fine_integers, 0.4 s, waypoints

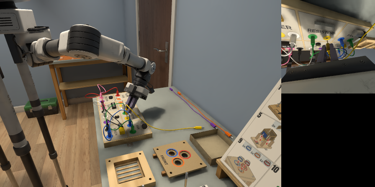R 589 -168 869, -54 -31 -78, 50 -86 0, 12. Base. Camera 455 -869 1285, 25 87 -43, 96 -28 -3
58899,-16805,86915,27151,7346,-9535,1209,0,0,0

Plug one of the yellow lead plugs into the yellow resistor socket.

59000,-16741,85841,27148,7348,-9535,0,0,2,0
